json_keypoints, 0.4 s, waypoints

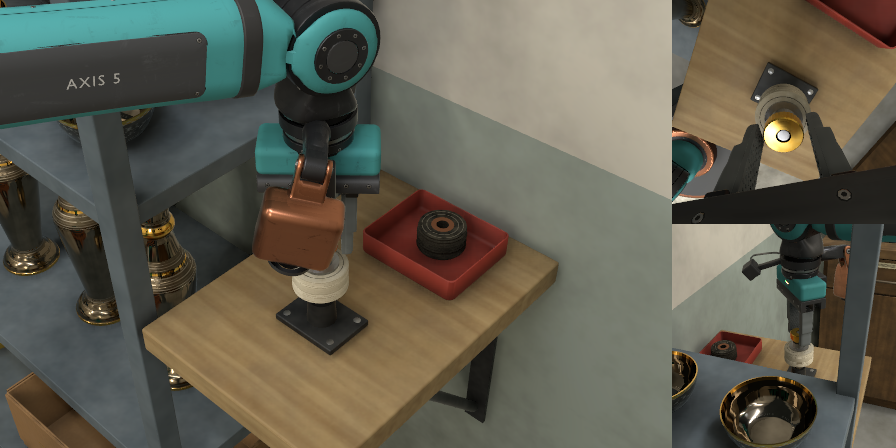R 638 -182 116, 0 0 -100, 68 -73 0, 41. Camera 161 -681 708, 54 54 -64, 70 -71 -1
{"arm": {"points": [638.8, -182.5, 236.4, 617.5, -160.0, 116.5, 659.2, -204.4, 116.3]}}

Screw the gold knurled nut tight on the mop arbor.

{"arm": {"points": [638.7, -182.4, 236.1, 608.8, -189.8, 116.1, 668.4, -174.7, 116.1]}}
